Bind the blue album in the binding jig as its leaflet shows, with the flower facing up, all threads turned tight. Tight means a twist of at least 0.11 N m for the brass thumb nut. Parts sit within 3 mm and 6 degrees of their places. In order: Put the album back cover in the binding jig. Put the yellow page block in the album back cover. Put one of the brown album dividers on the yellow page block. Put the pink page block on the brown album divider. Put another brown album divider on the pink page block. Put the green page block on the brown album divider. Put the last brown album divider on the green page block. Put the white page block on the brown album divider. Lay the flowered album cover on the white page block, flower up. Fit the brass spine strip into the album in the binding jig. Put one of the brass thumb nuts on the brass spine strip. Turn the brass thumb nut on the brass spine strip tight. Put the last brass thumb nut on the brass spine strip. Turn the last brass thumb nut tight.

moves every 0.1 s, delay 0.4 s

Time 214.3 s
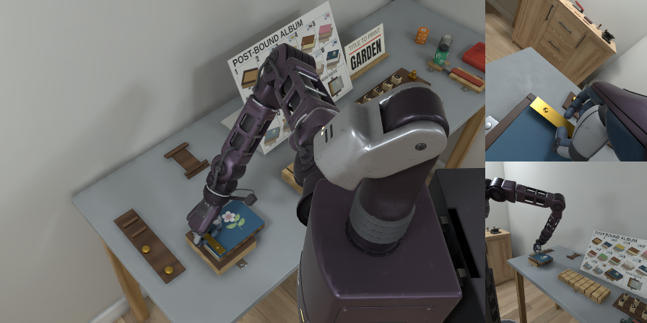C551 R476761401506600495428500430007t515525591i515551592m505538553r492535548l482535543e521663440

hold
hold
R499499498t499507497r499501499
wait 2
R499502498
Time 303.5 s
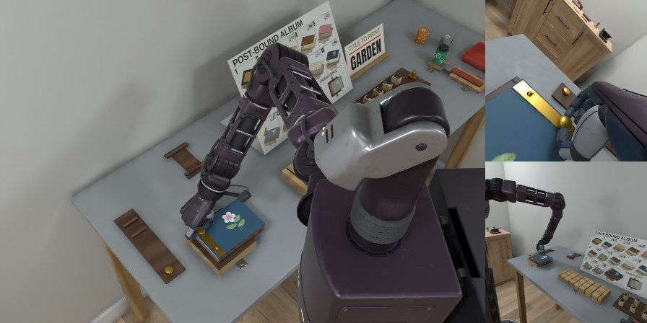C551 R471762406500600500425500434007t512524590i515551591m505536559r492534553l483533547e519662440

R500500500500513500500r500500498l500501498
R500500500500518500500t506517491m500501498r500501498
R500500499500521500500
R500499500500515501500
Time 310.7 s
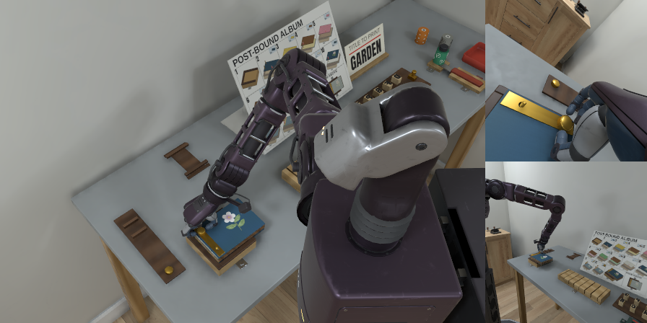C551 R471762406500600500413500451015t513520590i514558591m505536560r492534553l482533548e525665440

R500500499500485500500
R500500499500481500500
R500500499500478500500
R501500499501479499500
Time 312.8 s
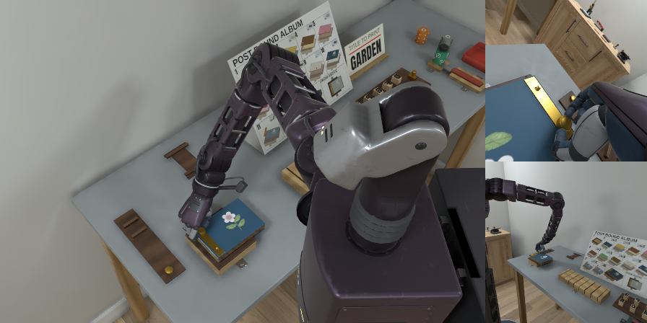C551 R471761406500600500449500414009t514523590i515552591m506536562r492534555l482533550e512661439

R500499499500501500500r500500498l500500498
R499500499500504500500m500500497r500500498l500500498
R499500499500511500500
R499500499500519500500m500500498r500500498l500500498
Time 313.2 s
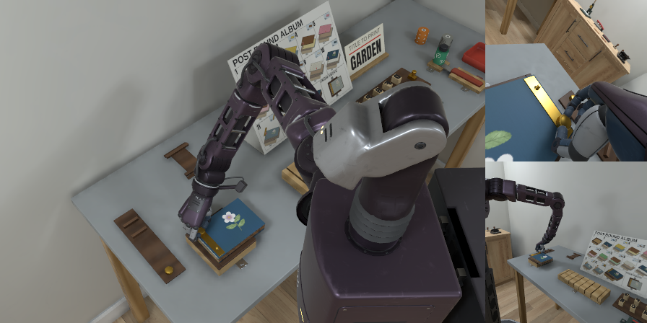C551 R471761406500600500448500414007t515525590i516552591m506536558r492534552l483533547e512661439

R499500499500520500500
R498500500501517500500m500501498r499501498l500501498
R498501500501514500500
R498501500500513500500
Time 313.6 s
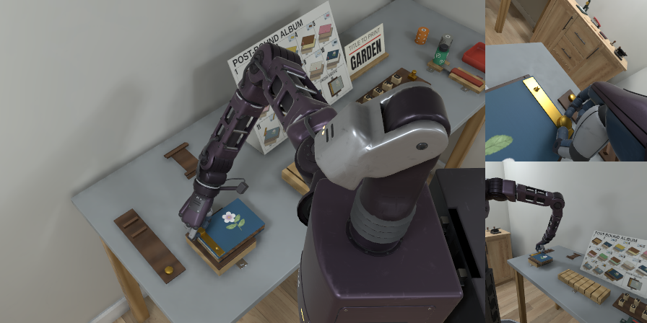C551 R471761406500600500440500420007t514525590i515552591m506536555r492533550l482533545e515661440

R498501501500514500500
R498501501500514499500t507517491i503484491r500501499l500501499
R498501501500514500500
R498501502501515500500
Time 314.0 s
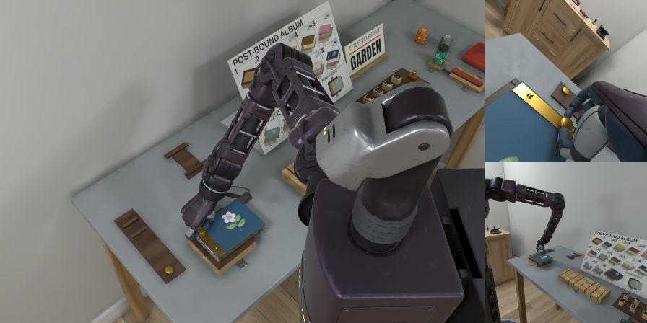C551 R472761406500600500422500438007t510525590i515552591m506537553r491534548l482534543e521663440

R498501502501519500500
R498501503500521500500
R498501503500514500500
Rt503512494i501490495r500501500
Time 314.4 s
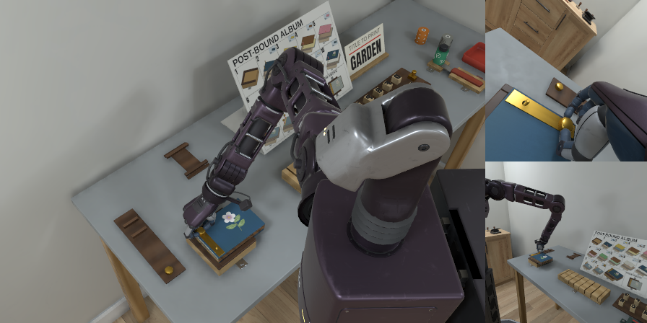C551 R472761405500600499412500452007t509525591i516552591m506537553r491535547l482535543e527666440

Rt498503499i500498499r500501500
Rt497498500i500502500r500499500
Rt497496500i500504500r500499500
Rt498494501i500506500
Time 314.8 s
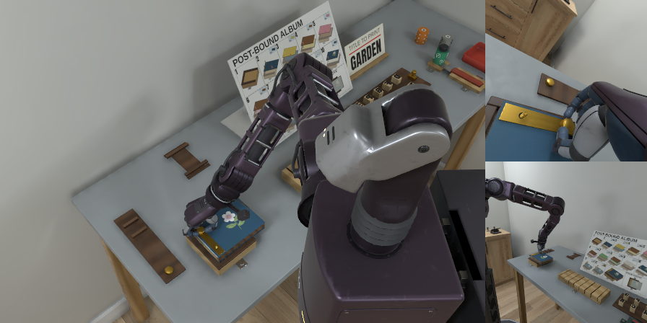C551 R472761405500600500404500472007t513525591i516551591m506537553r492535547l482535542e529668440

Ri500504500
Rt501499500i500503500m500499503r500500502l500499502
Rt502501499i499502500m500500505r500499505l500498504
R500499498500498500500t503501499m500500506r500499504l500499503
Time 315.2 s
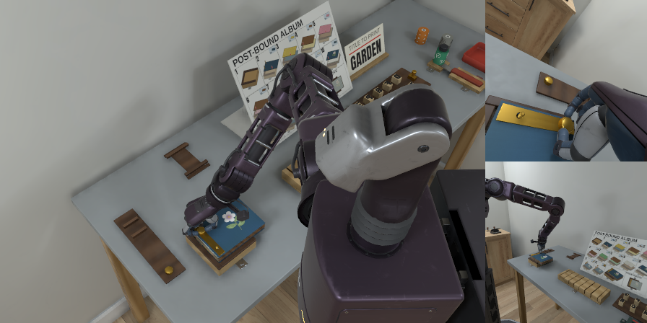C551 R471762407500600500404500472012t511521591i516555591m506537553r492535547l482535542e529668440

R500499499500491500500m500500505l501499505
R500500499500485500500m500500504r500500502
R500500499500482500500m500500503
R500499499500482500500r500500502
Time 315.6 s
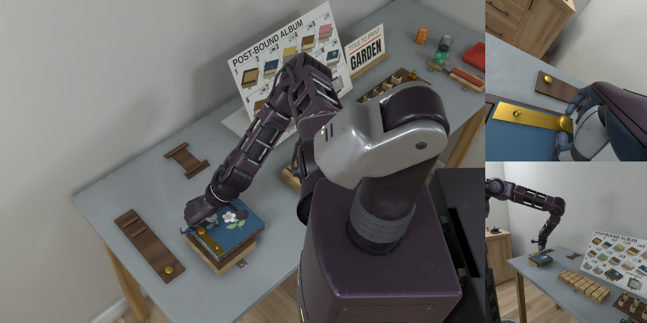C551 R471761406500600500404500472015t512520591i515558591m506537556r492534550l482533545e529668440

R499499499500484500500r500500502l500500501
R499499499500487500500
R500499500500489500500m500500501r500500502
R501500499500489500500
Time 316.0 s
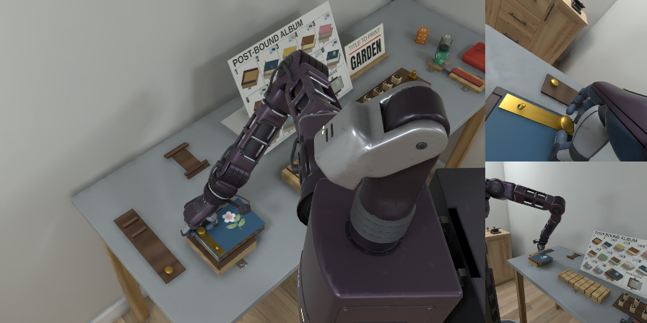C551 R471762406500600500412500452015t513520591i515558591m506537561r492534553l482533549e525665440

R501500499500489500500
R501500499500489500500
R500500499500489499500
R500500498500485499500
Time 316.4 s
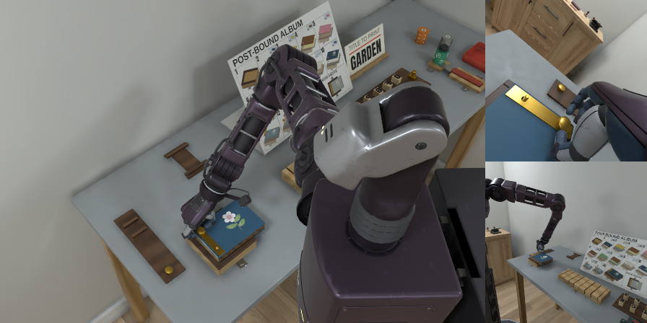C551 R471761406500600500423500437015t513520591i515558591m506537562r492534555l482533550e519662440

R499500498501474500500e487499497
R500500499501470500500
R502501500501481499500
hold
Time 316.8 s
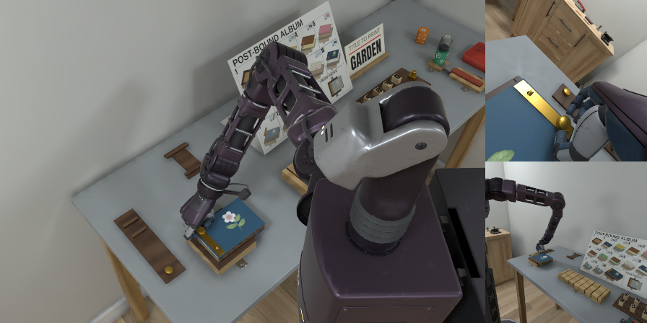C551 R471761406500600500434500425015t513520591i515558591m506537563r492534555l482533550e514660440

R501500499500499500500
hold
R500499499
Rt501505500i500496500
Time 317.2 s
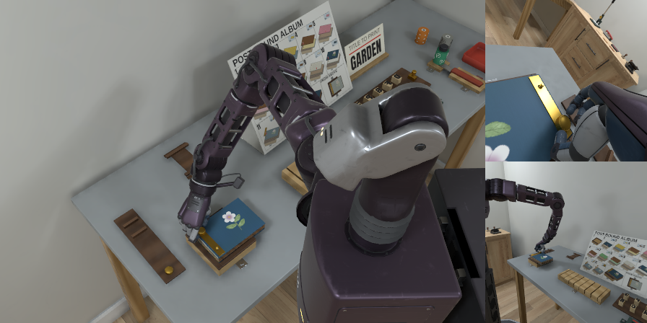C551 R471761406500600500460500408015t513520591i515558591m506537563r492534555l482533550e510661439

hold
R500500498i500496501
Rt501500500i500496501
R500499498500501500500t500497499i501495500
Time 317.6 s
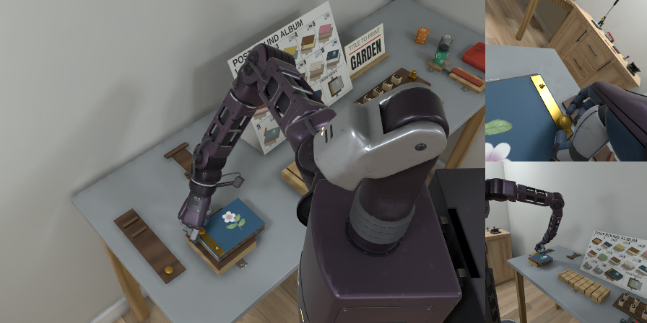C551 R471761406500600500461500408014t514521591i515558591m506537563r492534555l482533550e510661439

R500499498500503500500i501494500
R500500499500507500500t500502499i500498499
R500500500500515500500t501510497i501492495m500500498r500500498l500500499
R500500500500521500500t502516494i503487491m500500497l500500498
R500499499500524500500t502518492i503485490r500500497l501500498
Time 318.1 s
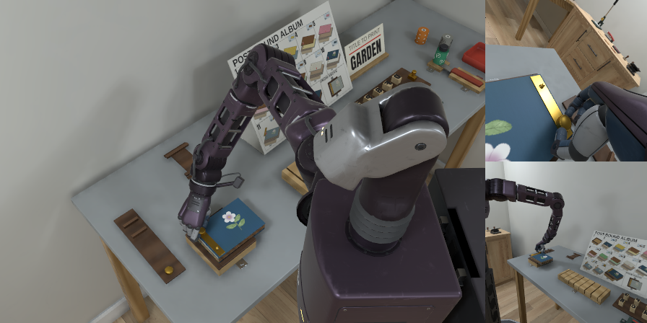C551 R471761406500600500460500409010t514522590i515552592m506537563r492534555l482533550e511661439

R500499499500523500500m500500497l501500498
R499499499500520500500t504518491i504484490m500500497r500500498l501501498
R500499499500516500500r500500498l500500498
R500499499500513500500m500500497r500500498l500500498
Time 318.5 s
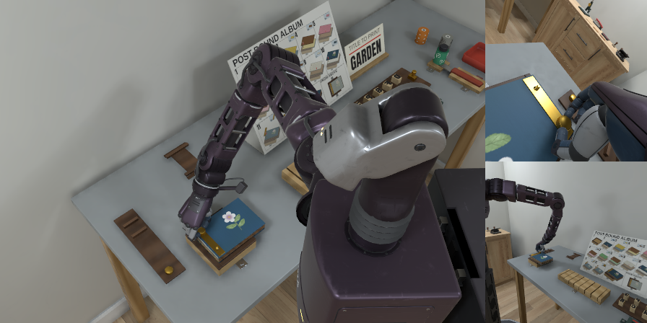C551 R471762406500600500440500420008t513524590i515551591m506537560r492534554l482533548e515661440

R499499500500514500500
R499500501501517500500t507518489m500500498r500500498l500500498
R499499501501518500500t508518489m500500498r500500498
R499499502500513500500
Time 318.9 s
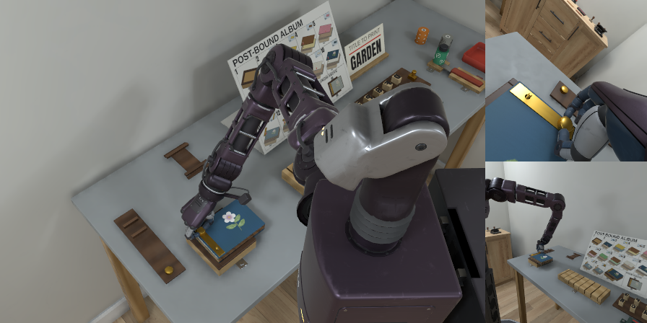C551 R471762406500600500421500439007t510524591i515551592m506537557r492534551l483533546e521664440

Rt508515492i503487493r500501499l500501499
Rt503506498i501494498r500501500l500501500
Rt500499500i500501500m500500501r500500501l500500501
Rt498496500i498503500
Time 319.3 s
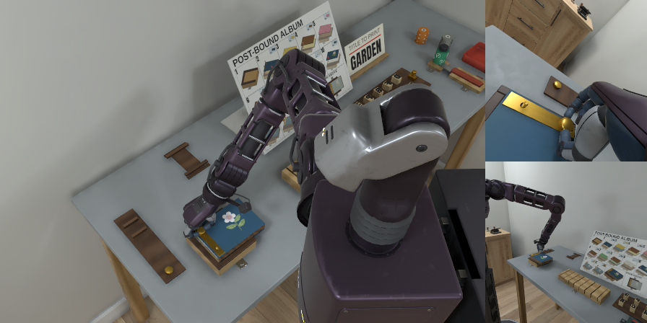C551 R471762406500600500410500457007t509524591i515551592m506537555r492533549l482533544e527666440

Rt498495500i499505500
Rt501495499i498507499m500500503r500500502l500500501
Rt504499499i499505499m500500505l500500501
Rt505501499m500500505r500501504l500500501
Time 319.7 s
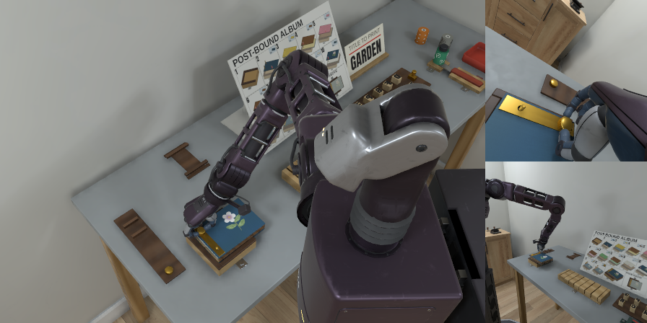C551 R471761406500600500409500460008t509524592i516552592m506537554r492534549l482534544e527666440

Ri500499500m500500504r500500503l500500501
R500500498500496500500t502501500i500499500m500500503r500500503l500500501
R500500499500491500500l500500501
R500499499501488500500t501500500r499500502l500500501
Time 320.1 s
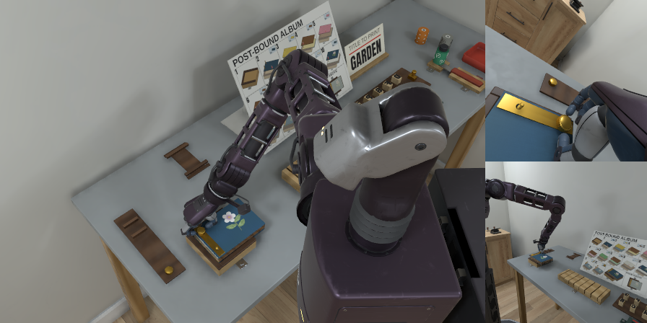C551 R471761407500600500408500460016t511519591i514559591m506537558r492534551l482533546e527666440

R500499499500488500500l500500501
R500499499500488500500l500500501
R499500499500488500500l500500501
R500499499500488500500l500500501
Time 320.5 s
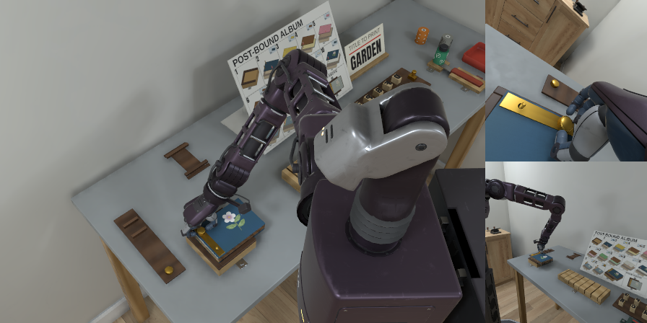C551 R471762406500600500412500452014t513520590i514558591m506537562r492534554l482533547e525665441

R500500499500485500500l501500501
R501500499500482500500l501500501
R500500499500479500500
R500500499500478499500l500500501
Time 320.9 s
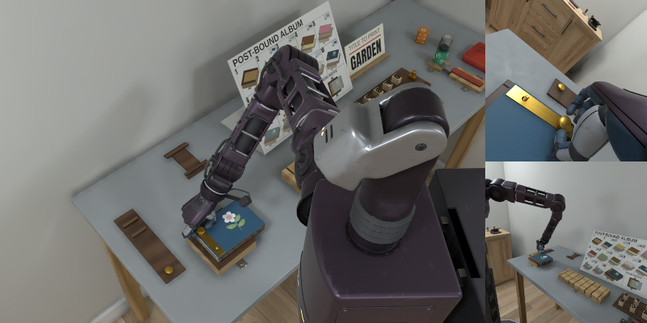C551 R471761406500600500422500438014t514520590i514558591m506537562r491534556l481533548e520662440

R500500500501485499500
hold
hold
R501499498500500500500t500503500i500497500
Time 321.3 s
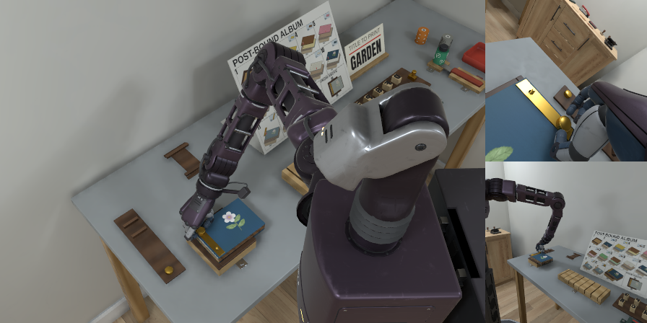C551 R471761406499600499441499419014t514520590i514558591m506537562r491534556l482533549e512660439

Rt501505500i501495500e505501501
hold
Rt500499500i501495500
Ri501495500
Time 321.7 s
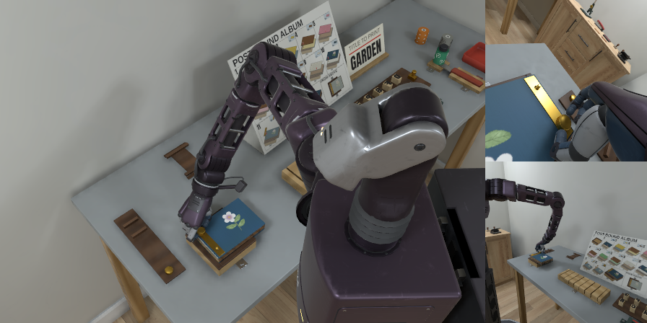C551 R471761406500600500449500414014t514520590i514558591m506537562r491534556l482533549e511660439

Rt500500499i500498499
Rt501508497i501493496m500500498r500500498l501500499
Rt501515494i502488492m500500497l501500498
Rt502517492i503486491r500500497
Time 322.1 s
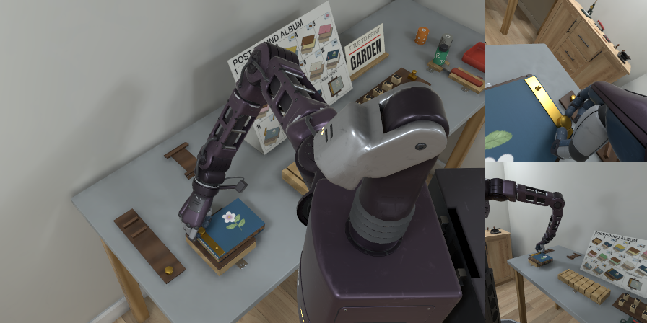C551 R471761406500600500449500414010t514523591i515553592m506537562r491534556l482533549e512660439

Rt502517492i504484491m500500497l500500498
Rt502517492i503484491m500500497r500500498l500500498
R500500499500501500500r500500498
R500500499500504500500m500500497r500500498l500501498
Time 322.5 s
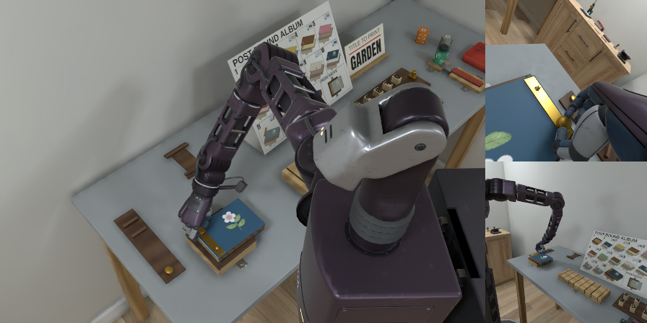C551 R471761406500600500449500414008t514524590i515551591m506537560r491534554l482533548e512660439

R500501498500511500500
R500501498500518500500m500500498r500500498l500501498
R500501498500520500500m500500498r500501498
R499501498500517500500
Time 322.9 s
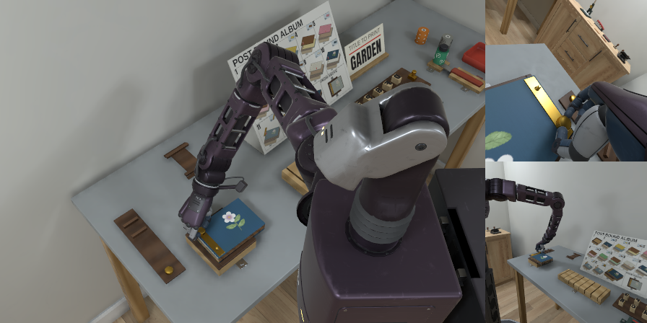C551 R471761406500600500447500415007t515524590i516552591m506537557r491533552l482533546e513660439

R499501498500514500500
R499501499500514500500m500501499r500501498l500501499
R499501499500514499500
R499501500501514499500
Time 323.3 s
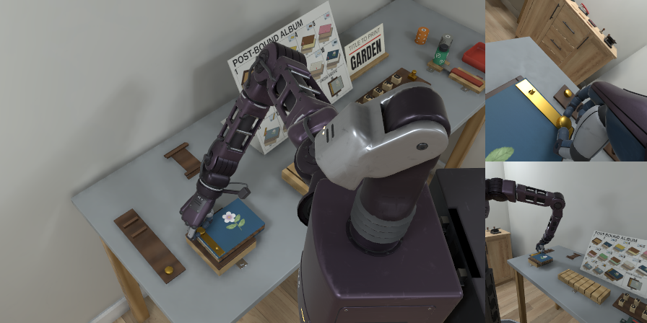C551 R471761406500600500429500430007t512525590i517551591m506537554r491534549l482535544e518662440

R499501500501514500500t506517491r500501499
R499501500500517500500
R499501501500522500500
R499500501501519500500
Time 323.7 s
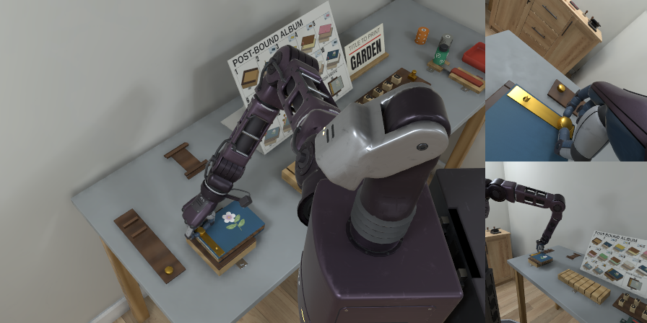C551 R471761406500600499417500445007t511525591i517551591m506538553r492535548l481535543e524665440

R499500502501510500500t508517491
Rt503508496i500492496
Rt499500500i500500499
Rt499497500i500502500
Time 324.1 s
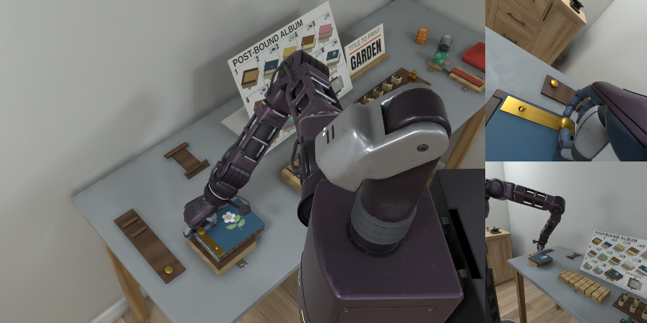C551 R472761406500600499405500467007t511525591i517551591m506538553r492536547l481536543e529668440

Rt498495500i500505500
Rt498495500i500504500
Rt499498500
Rt502500500i499503500m500499503r500499502l500500501
